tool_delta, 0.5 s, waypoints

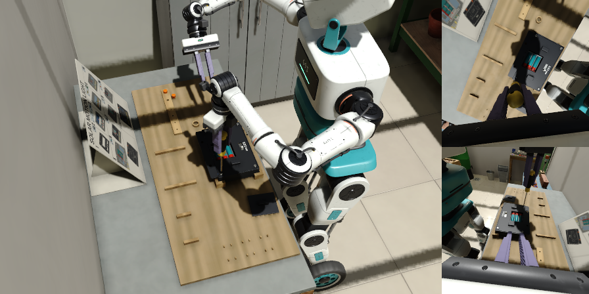R -38 1264 1363, 21 64 -74, -96 0 -28, 20. L 9 1245 1060, -1 100 0, 64 1 77, 33. Base. Camera 2312, 0 76 65, 100 0 0

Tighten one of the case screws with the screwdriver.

R500500500 L499500504498500630467 B500500500
